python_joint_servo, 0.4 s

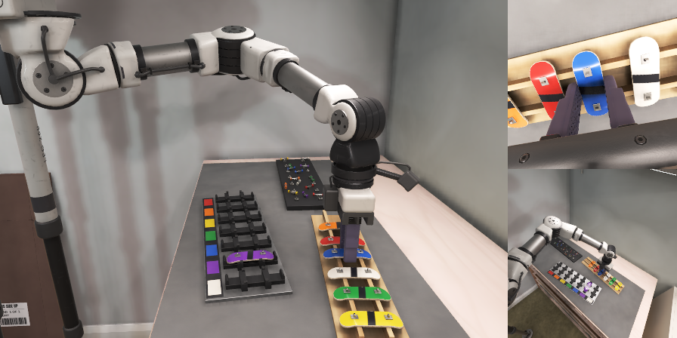R joints -22 98 106 94 83 73 -58, 737 -209 39, 0 0 -100, -20 -98 0, 27. Torso joints 610. Base. Camera 500 -749 375, 13 94 -31, 99 -15 -2
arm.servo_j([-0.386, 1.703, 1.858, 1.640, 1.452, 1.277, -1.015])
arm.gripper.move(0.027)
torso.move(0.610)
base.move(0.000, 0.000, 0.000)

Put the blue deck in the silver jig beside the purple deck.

arm.servo_j([-0.445, 1.772, 1.806, 1.743, 1.406, 1.308, -1.081])
arm.gripper.move(0.022)
